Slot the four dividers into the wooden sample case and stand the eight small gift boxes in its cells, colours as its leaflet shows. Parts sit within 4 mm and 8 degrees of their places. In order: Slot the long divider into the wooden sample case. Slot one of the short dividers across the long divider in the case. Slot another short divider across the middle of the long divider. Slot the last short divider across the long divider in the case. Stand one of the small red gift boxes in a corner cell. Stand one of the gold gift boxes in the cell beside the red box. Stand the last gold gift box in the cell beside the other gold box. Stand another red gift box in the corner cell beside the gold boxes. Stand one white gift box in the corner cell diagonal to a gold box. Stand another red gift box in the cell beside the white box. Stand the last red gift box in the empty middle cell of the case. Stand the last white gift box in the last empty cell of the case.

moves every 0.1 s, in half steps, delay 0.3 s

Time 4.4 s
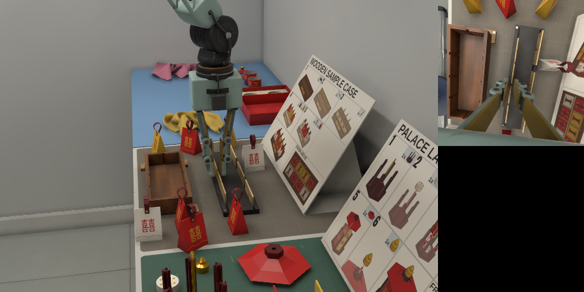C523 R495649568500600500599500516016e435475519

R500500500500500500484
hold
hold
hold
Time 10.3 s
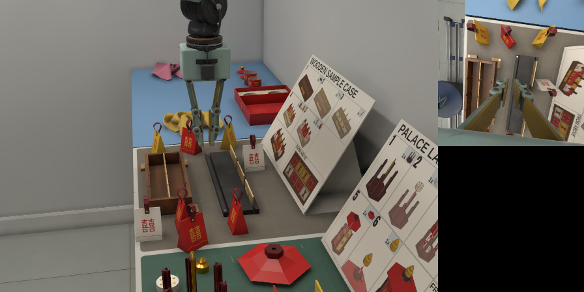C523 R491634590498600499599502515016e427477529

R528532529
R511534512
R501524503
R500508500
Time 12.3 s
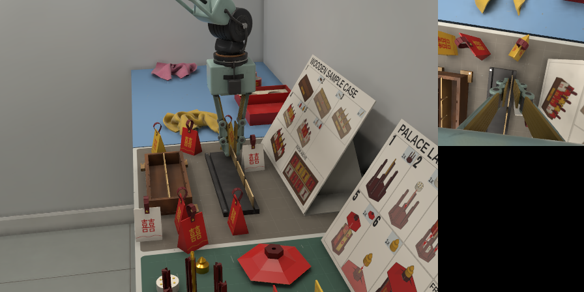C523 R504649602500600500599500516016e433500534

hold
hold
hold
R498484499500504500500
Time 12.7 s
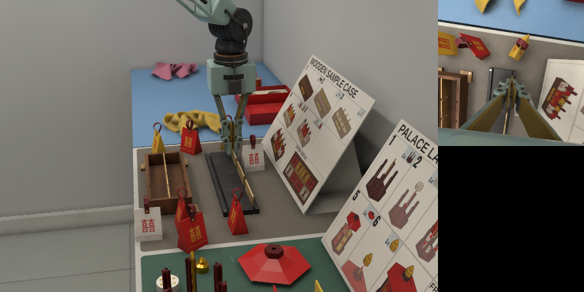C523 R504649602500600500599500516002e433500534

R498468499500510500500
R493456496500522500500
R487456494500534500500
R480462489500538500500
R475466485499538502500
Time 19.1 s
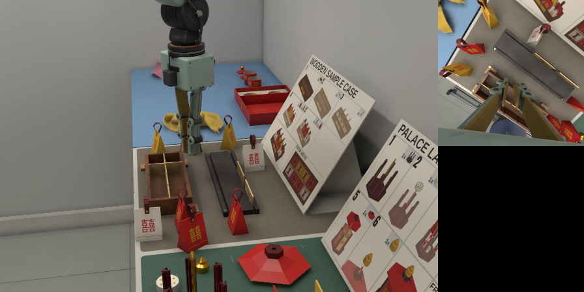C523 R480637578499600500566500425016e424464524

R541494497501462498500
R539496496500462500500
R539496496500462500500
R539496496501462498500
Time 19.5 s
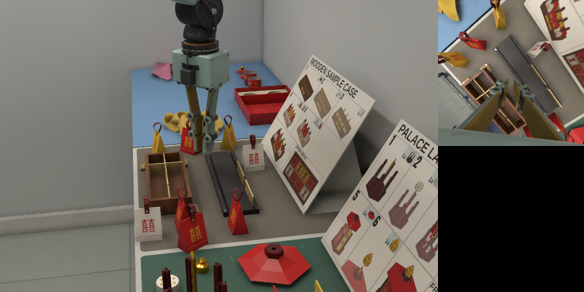C523 R488635577500600500585500447016e427467522

R541494497501462498500
R541494497501462498500
R541498497501462498500
R539502496501462498500
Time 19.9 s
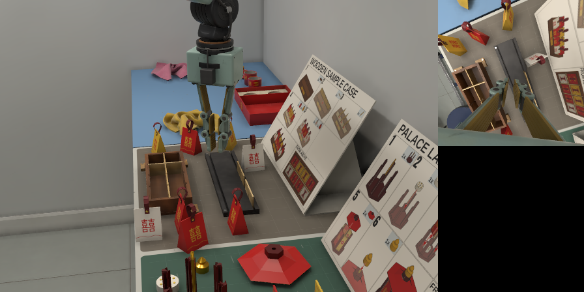C523 R497634576499600500596501473016e431471520

R537508496501462498500
R532516498501464498500
R520526498501476498500
R507532498
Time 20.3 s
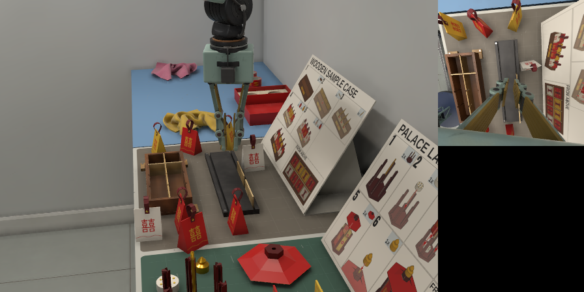C523 R505634576499600500600501501016e435475519

R502522501501498498500
hold
hold
hold
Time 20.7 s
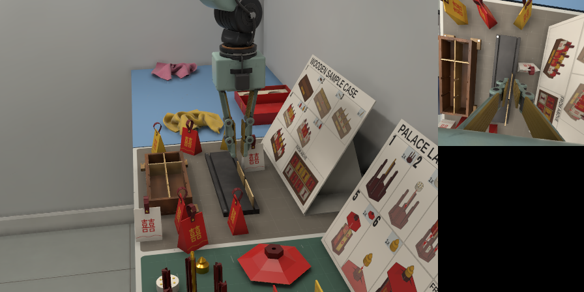C523 R509639575499600499599501516016e437480519

R501512498
R501526498
R501538498
R500538500500502500500
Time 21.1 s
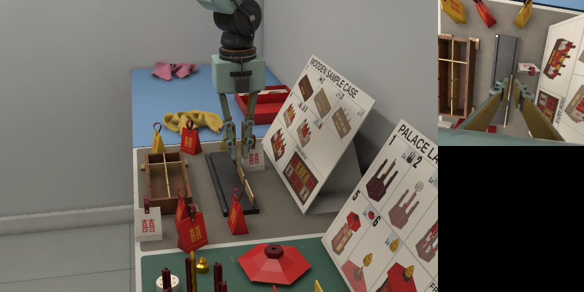C523 R509640575500600500599500516016e437480519

R500530500
R500522500
R498512499
hold
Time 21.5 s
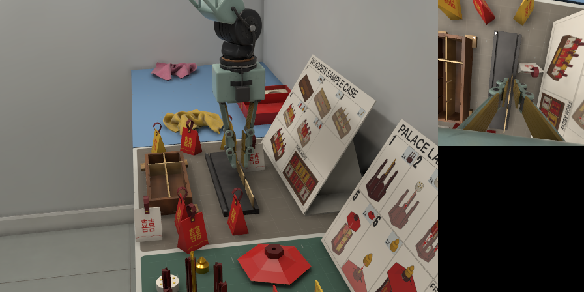C523 R509647575500600499599500515016e439485520

R500500500
R500500500500500500484
hold
R500500500
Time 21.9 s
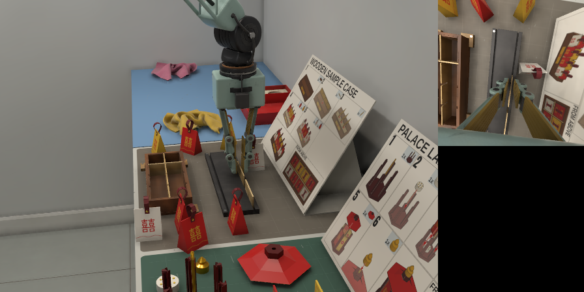C523 R509649575500600500599500515016e439486521

hold
hold
hold
hold
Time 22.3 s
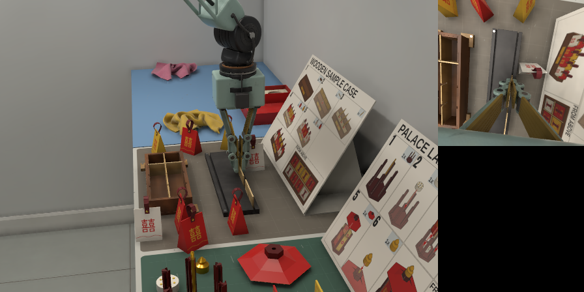C523 R509649575500600500599500515002e439486521

hold
R500484500500504500500
R498468499500510500500
R494456498500522500500
R488458498499534502500
R480464495499536502500
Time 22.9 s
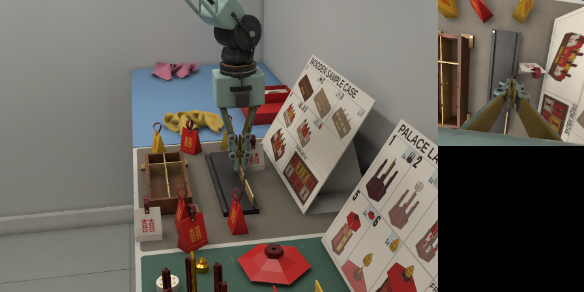C523 R509646575500600500599500513002e439484520

R475470492499536502500
R469472492500538500500
R465476490499538502500
R463484490499536502500
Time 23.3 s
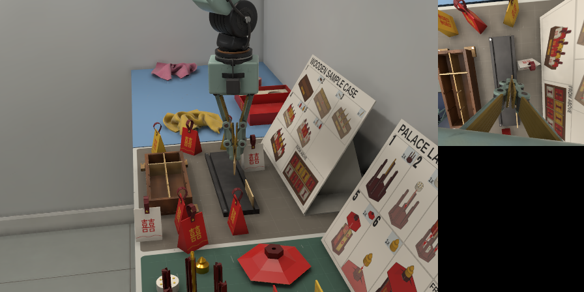C523 R505639574500600500599500487002e435476519

R461488489499536504500
R461490489499538502500
R461488489497538501500
R460492488497536501500
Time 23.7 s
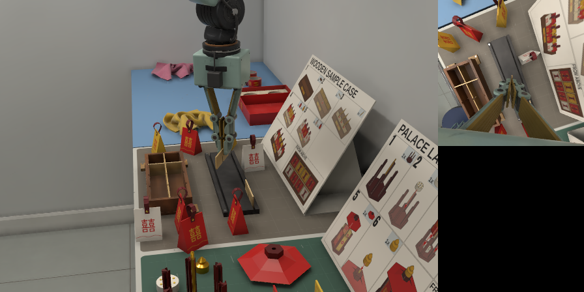C523 R497635572500600501592500460002e431468518

R460494488499536502500
R460496488499538502500
R461498489499538502500
R460496488499536502500
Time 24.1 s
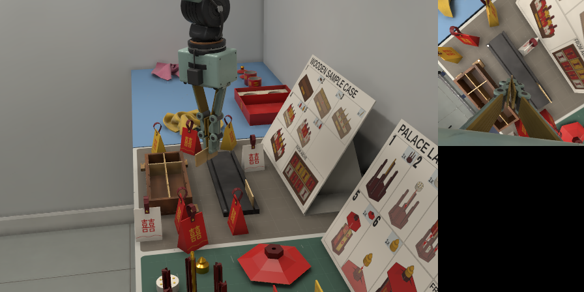C523 R489633570501600500578499437002e427461517

R460494488499536502500
R460496488499538502500
R460498488499538502500
R460500488499536502500
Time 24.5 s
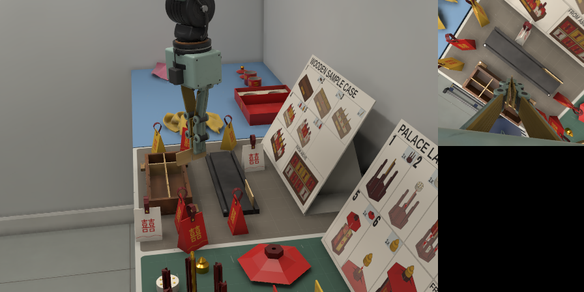C523 R481632567501600501557500418002e423456517

R460502486499536502500
R464510488499538502500
R469516492499536502500
R480526495499522502500
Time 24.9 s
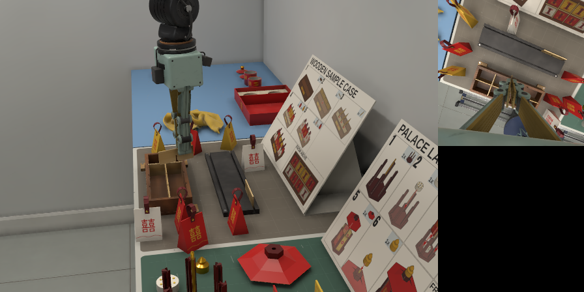C523 R472632565501600501533500406002e420452517

R492532499499508502500
R500522500
hold
hold
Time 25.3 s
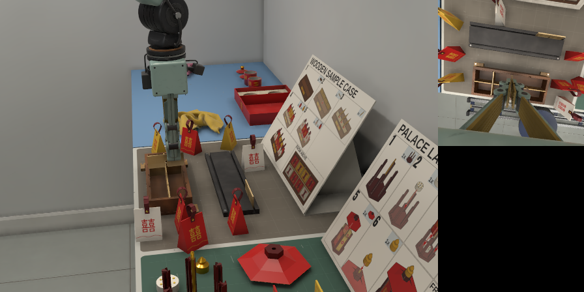C523 R468637563500600500516500401002e420454519

hold
R500504500
R500506500500502500500
R500514500
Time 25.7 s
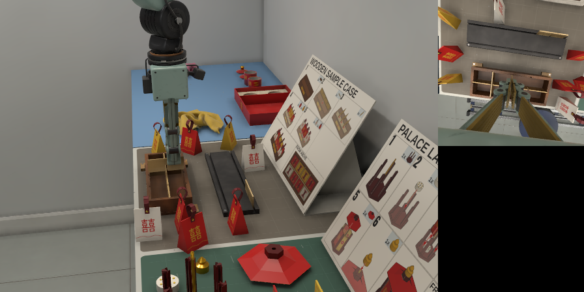C523 R468638563500600500516500401002e420455519

R500520500
R500526500
R500530500
R500530500
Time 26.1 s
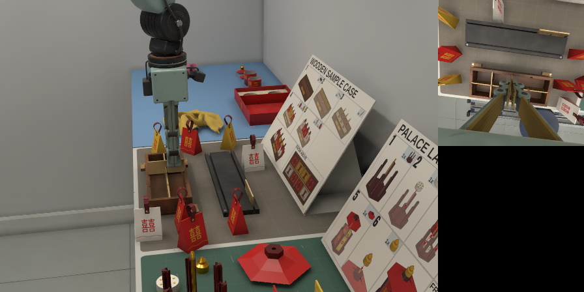C523 R468641563500600500515500401002e421457520

R500530500
R500520500
R500514500
hold
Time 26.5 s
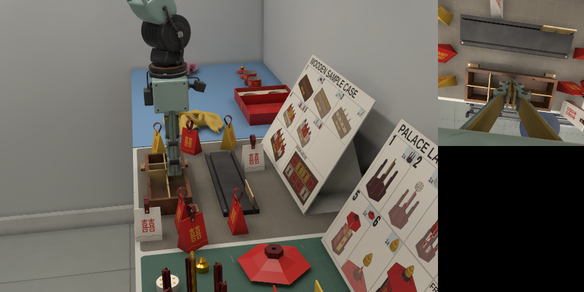C523 R468647563500600500515500401002e423461522

hold
hold
hold
R500502500500500500510
hold
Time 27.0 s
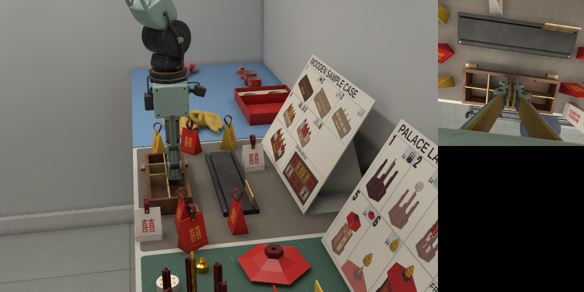C523 R468648563500600500515500401002e424462522

hold
hold
hold
hold
R500482500
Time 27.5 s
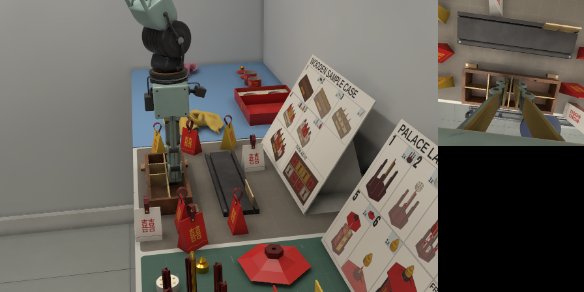C523 R468649563500600500515500401016e424463522

R500464500500498500500
R508454496500484500500
R519462494500470500500
R529474491499462502500
R535480489499462502500
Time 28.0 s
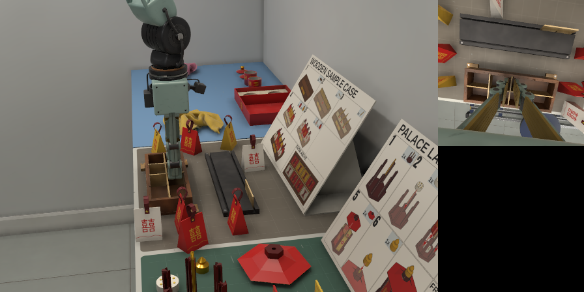C523 R468644563500600501517501401016e422458520

R541486486500462500500
R541490484500462500500
R541494486499462497500
R542496487499462497500
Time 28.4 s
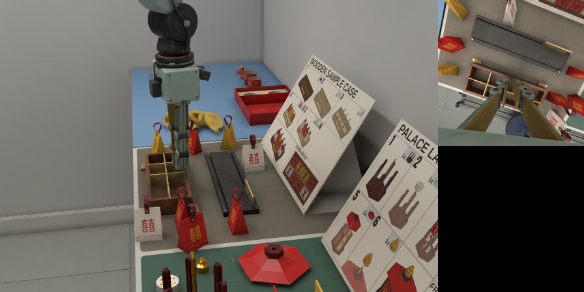C523 R474638561499600500542501409016e424457516

R542494487501462498500
R542494487500462500500
R541496486500462500500
R541496484501462498500
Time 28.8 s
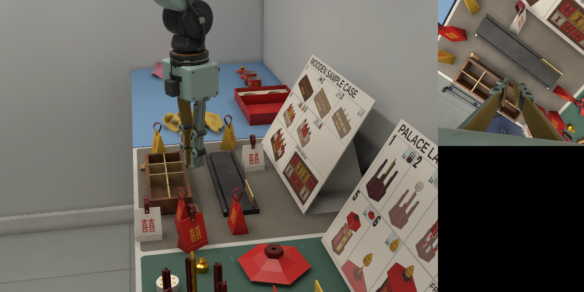C523 R483637558500600500566500425016e428458513

R541494484501462498500
R541492486501462498500
R542494487499462497500
R542496487499462497500
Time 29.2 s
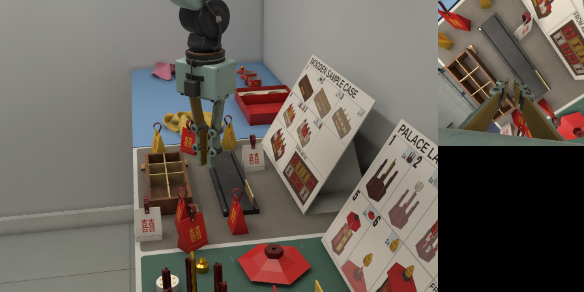C523 R492636555499600500585501447016e432460510

R541496486500462500500
R542496487500462500500
R543498485501462498500
R541500486501462498500
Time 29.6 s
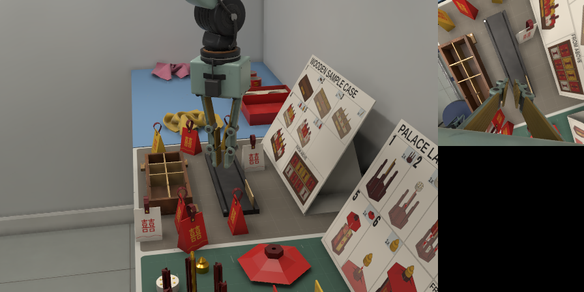C523 R500634552500600500596500473016e436463507

R539506486501462498500
R534516488501464498500
R522528493501476498500
R510532497501490498500
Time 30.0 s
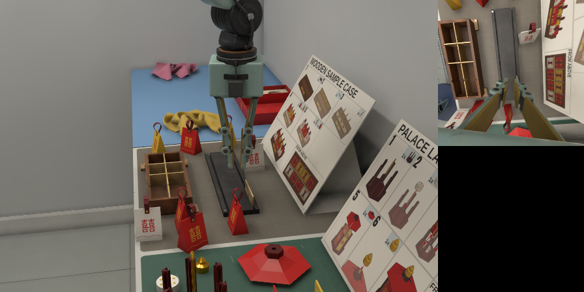C523 R509634549499600500600501501016e440466504

R502522501
hold
hold
hold
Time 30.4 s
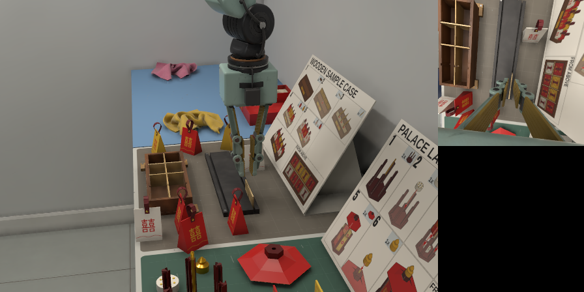C523 R513639548499600500599501516016e443471504

R498512499
R498526499
R500536500
R500536500
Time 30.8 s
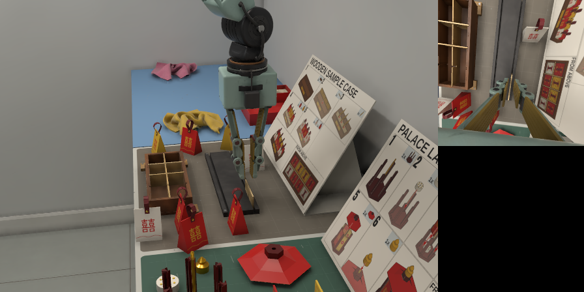C523 R513640548500600500599500515016e443471504

R500530500
R500524500
hold
hold
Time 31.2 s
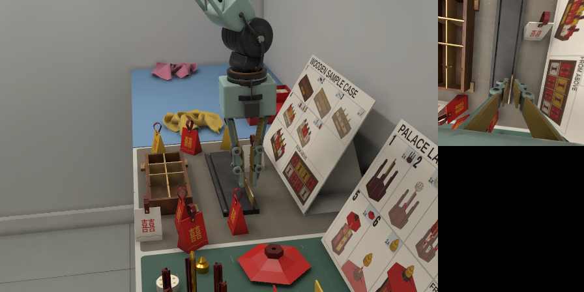C523 R513647548500600500599500515016e445476505

hold
R500500500500500500484
hold
hold
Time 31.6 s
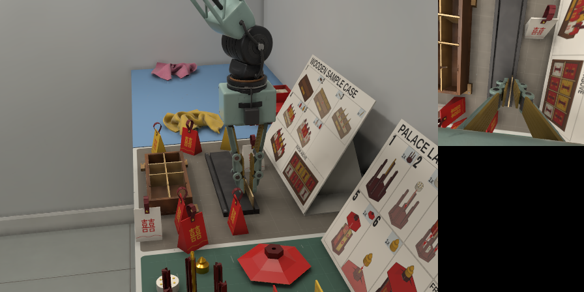C523 R513649548500600500599500515016e446477505

hold
hold
hold
hold
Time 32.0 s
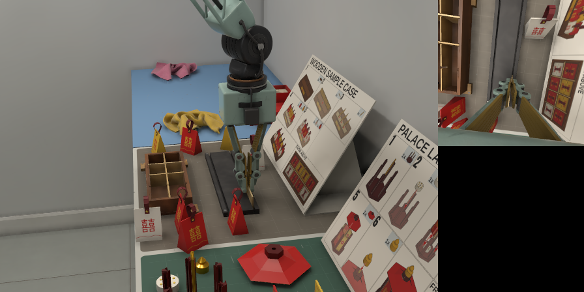C523 R513649548500600500599500515002e446477505

hold
R500484500500504500500
R497468501500510500500
R492456499498522499500
R487460500498532499500
R481464500499536502500
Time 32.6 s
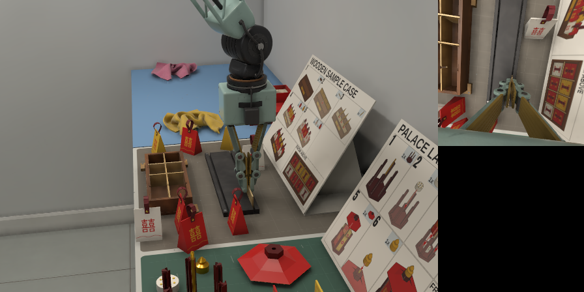C523 R513647548500600501599500514002e445475505

R475470500499538502500
R468476500499538502500
R464476500499538502500
R462482500499538502500
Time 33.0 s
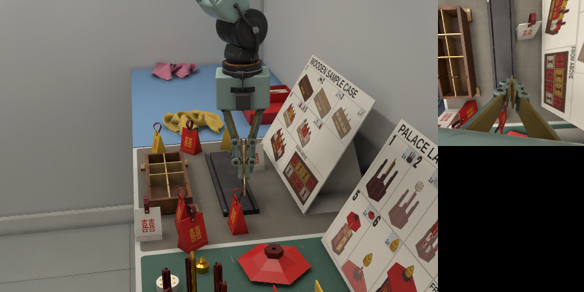C523 R510639548501600500600499491002e441467504

R460486499499538502500
R458490498499536502500
R460492501499536502500
R460492501499538502500
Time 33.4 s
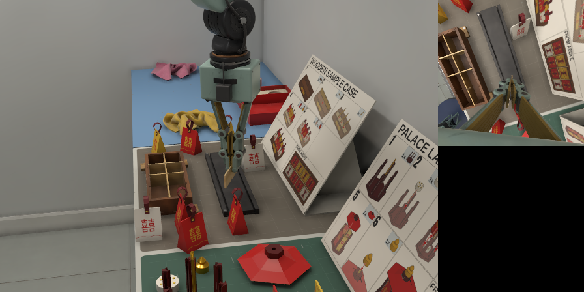C523 R502635548501600500593499463002e436461505

R458494498499538502500
R458496498499536502500
R458494500499536502500
R458496500499538502500
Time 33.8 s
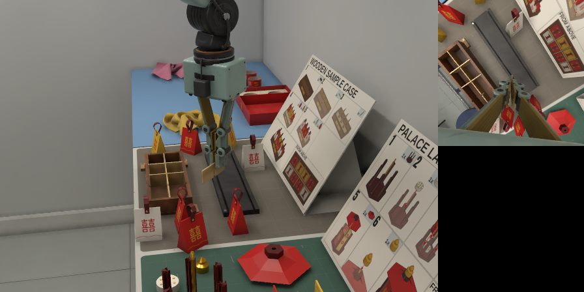C523 R494633548501600500579499439002e432456506

R458498500499538502500
R458498498499536502500
R458498498499536502500
R460498501501536503500
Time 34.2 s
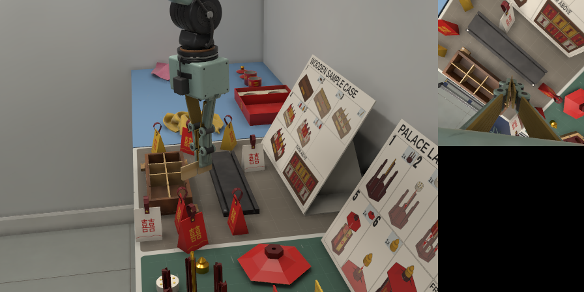C523 R485632548501600500560500420002e428451507

R458502500501538503500
R462510500499538502500
R466518499499534502500
R481526500499522502500
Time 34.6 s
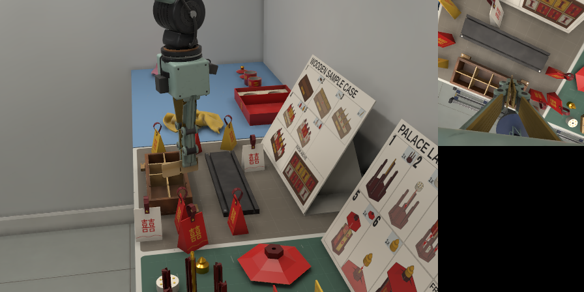C523 R476632548501600501536500407002e424448508

R492530499
R500522500499502502500
hold
hold
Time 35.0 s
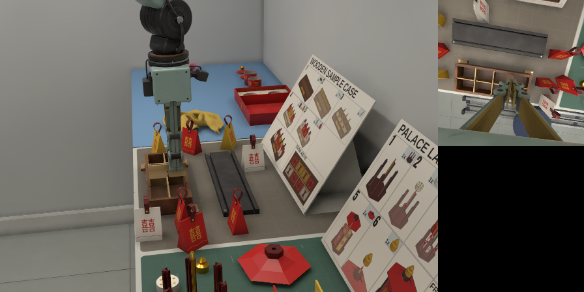C523 R470636548500600500516500401002e424450510

hold
R500502500
R500506500
R500512500
